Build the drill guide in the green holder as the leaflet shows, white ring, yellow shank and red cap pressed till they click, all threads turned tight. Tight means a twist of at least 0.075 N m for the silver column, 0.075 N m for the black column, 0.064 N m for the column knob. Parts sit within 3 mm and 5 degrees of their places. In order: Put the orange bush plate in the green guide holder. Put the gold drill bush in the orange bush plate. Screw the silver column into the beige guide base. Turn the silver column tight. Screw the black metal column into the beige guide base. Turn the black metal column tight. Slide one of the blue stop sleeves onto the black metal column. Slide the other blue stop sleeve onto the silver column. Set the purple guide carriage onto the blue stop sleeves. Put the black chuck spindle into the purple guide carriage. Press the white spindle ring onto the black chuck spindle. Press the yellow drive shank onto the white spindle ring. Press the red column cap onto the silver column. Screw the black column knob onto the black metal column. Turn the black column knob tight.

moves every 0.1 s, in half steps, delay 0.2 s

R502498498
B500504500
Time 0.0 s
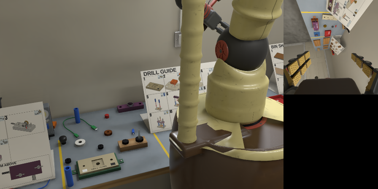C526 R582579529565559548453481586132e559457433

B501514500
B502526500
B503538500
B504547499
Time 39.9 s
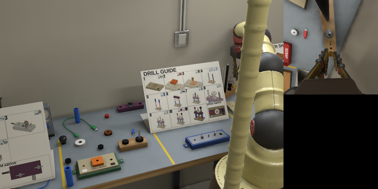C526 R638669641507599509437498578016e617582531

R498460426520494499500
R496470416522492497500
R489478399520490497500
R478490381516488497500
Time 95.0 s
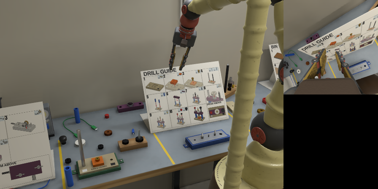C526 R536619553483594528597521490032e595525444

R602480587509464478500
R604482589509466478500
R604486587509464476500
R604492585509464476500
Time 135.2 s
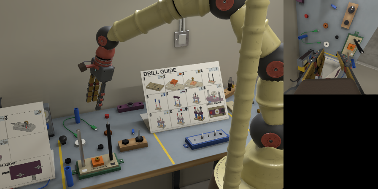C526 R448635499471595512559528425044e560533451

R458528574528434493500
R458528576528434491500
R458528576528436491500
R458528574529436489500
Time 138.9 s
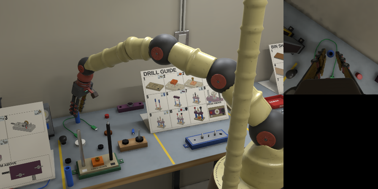C526 R413678556468592521555500584031e520579487

hold
hold
hold
hold
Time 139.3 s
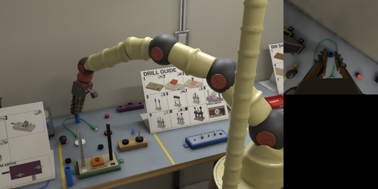C526 R413678556468592521555500584022e520579487

hold
R504488498
R504476498
R502452498
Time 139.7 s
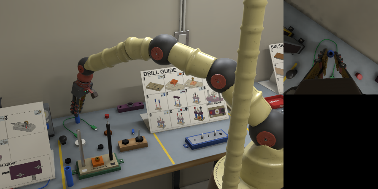C526 R413678556468592521555500584022e520579487

R504430498
R508408490
R517402477500498500500
R533414450500494500500
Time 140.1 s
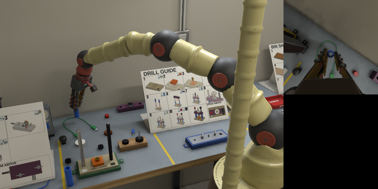C526 R413667556467592521555500584022e521576486

R548436426500492500500
R556448417500492498500
R558450415500492498500
R556454415500492496500
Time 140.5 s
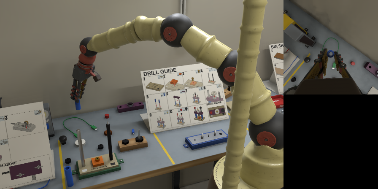C526 R420651544466592520551500586022e530561478

R556454415498492496500
R556454415496490496500
R556452415498490496500
R556452415498492496500
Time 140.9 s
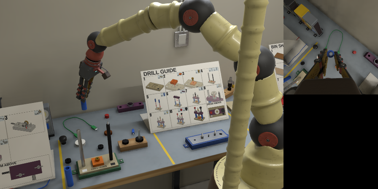C526 R432642526466592519546499589022e542546466

R556452413496492496500
R556452415496490496500
R556452415498490496500
R556452415498492496500
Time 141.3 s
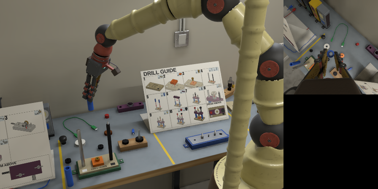C526 R444632508466593516540499592022e556536455

R556452413496492496500
R556456413496490498500
R556462415498490500500
R550484422500492502500
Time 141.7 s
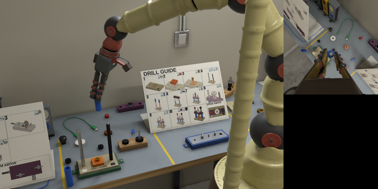C526 R455623490467593513534499594022e571529446

R541504436500494506500
R524520463
R509522488
R500514500498498500500
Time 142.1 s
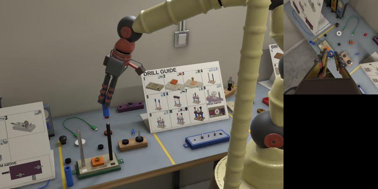C526 R465621475463592512529500596022e585526439

hold
hold
hold
hold
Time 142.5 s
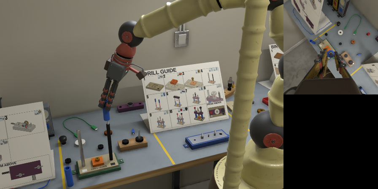C526 R465624475463592510529501596022e585526439

R504508498
R504518498
R506522498
R506518498
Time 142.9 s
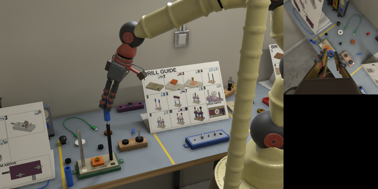C526 R465625475463592510528500596022e585526439

R506510498
R502502498
R502498498
R502500498
